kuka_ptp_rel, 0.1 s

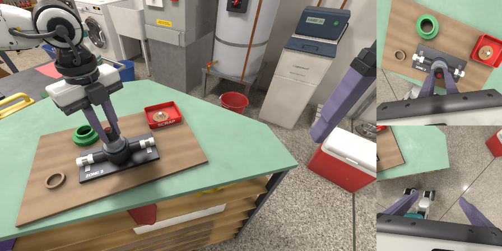R joints -19 132 42 114 132 -88 46, 356 -259 250, 0 0 -100, 0 -100 0, 128. L joints 115 48 -111 104 -74 85 107, 451 234 115, 0 0 -100, 81 -58 0, 25. Torso joints 364. Base. Camera 151 6 456, 71 5 -70, 7 -100 0

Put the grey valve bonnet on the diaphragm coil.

L: PTP_REL {A1 -0.13, A2 0.01, A3 -0.04, A4 -0.07, A5 -0.11, A6 -0.11, A7 -0.08}
L: GRIP(8.7)
